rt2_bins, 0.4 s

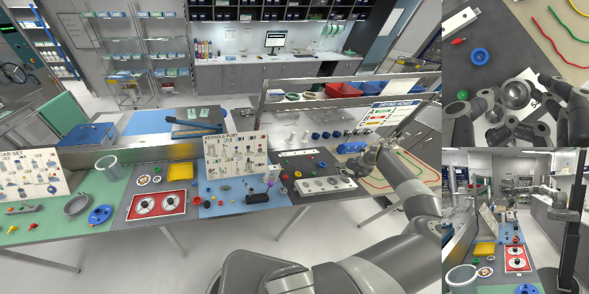R 727 -463 107, 37 -12 -92, -32 -95 -1, 54, tips 0 -39 176, 30 49 178, 0 38 179, -30 -25 119. Base. Camera 21 174 839, 71 16 -68, 21 -98 0

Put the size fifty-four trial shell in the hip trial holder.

0 123 111 122 128 127 121 190 128 128 128 128 128 128 128 128 128 128 128 128 128 128 128
